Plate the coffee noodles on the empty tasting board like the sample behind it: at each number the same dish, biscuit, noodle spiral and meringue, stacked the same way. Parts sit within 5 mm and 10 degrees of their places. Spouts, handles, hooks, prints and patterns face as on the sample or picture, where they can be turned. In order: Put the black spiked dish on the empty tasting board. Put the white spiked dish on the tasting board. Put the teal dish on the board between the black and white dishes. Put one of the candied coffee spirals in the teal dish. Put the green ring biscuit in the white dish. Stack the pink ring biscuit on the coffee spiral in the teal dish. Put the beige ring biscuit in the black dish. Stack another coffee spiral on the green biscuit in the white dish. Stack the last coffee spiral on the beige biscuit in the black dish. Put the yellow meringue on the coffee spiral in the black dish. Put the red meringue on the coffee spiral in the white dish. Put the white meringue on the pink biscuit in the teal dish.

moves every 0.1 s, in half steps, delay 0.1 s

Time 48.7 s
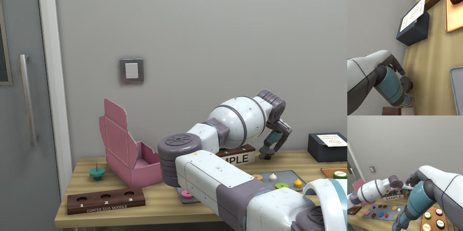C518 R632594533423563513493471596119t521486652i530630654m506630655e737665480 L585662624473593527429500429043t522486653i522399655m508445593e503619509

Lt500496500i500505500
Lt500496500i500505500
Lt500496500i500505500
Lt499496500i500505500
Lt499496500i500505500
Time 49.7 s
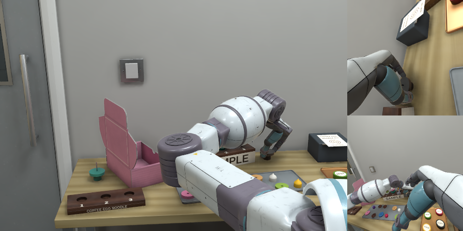C518 R632594533423563513493471596119t521486652i530630654m506630655e737664480 L585662624473593527429500429031t522479653i522410655m508445592e503619509

Lt500492499i501507499m500500496
Li501507499m500500496
Lm500500496
Lm500500496
L500498500
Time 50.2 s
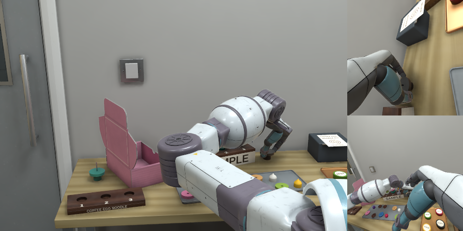C518 R632594533423563513493471596119t521486652i530630654m506630655e737664480 L585662624473593527429500429029t521477653i522410655m508446586e503619509

L500488500m500500496
L500474500e500484500
L500458500m500500496e500474500
L500444500e503470501
L502426499m500499498e508466505
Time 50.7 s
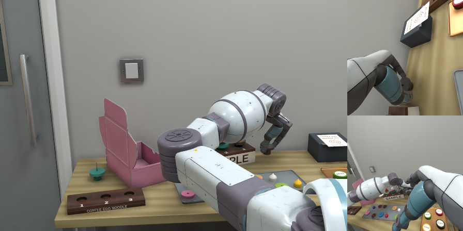C518 R632594533423563513493471596119t521486652i530630654m506630655e737664480 L584655624473593527429500429029t521477653i522410655m508446580e503616509

L500406500e507458502
L499396498e510454503
L497390497e511450502
L498392494e513448501
L496388495e515444501
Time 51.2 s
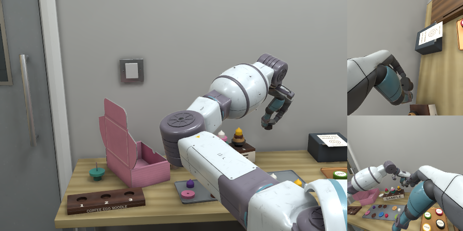C518 R632594533423563513493471596119t521486652i530630654m506630655e737665481 L584629624473593527429500430029t521477653i522410655m508445579e506605510

L495392493
L496392491500502500500
L493392488
L490392485500502500500e516444496
L487392477501504502500e508442488
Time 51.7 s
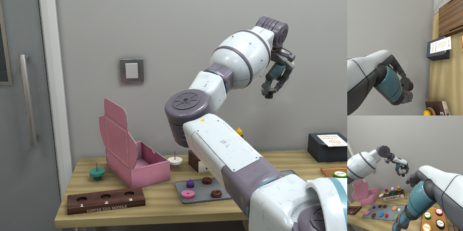C518 R632594533423563513493471596119t521486652i530630654m506630655e737664480 L583599621474593527428500430029t521477653i522410655m508445579e510592510

L483396468501504502500e504448488
L473410452500506500500e481464479
L462434435500508500500e456478470
L450466421498510501500e434500461
L444490410498512501500e417514453
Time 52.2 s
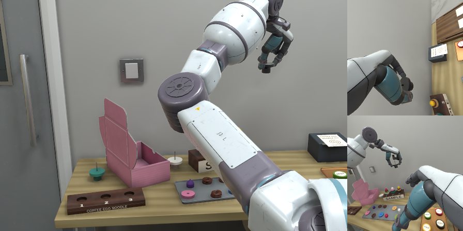C518 R633594533423563513493471596119t521486652i530630654m506630655e737665480 L577577610475592529425500434029t521477653i522410655m508445579e506580505

L444502404497514499500e414522450
L443502402497514499500e416522444
L440502405498514501500
L437500409497514499500
L430502413497514499500
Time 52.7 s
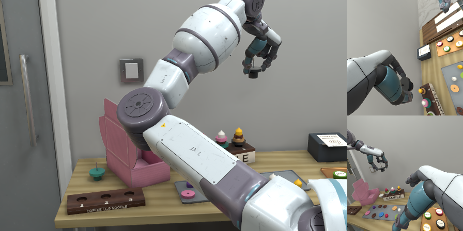C518 R632594533423563513493471596119t521486652i530630654m506630655e737665480 L561575583479592533416500445029t521477653i522410655m508445579e484585491

L423504418496514500500e434522435
L417504425496516500500e438524434
L413502431497516499500e442526432
L408502439498514501500e446526431
L403502448496514501500e454522436
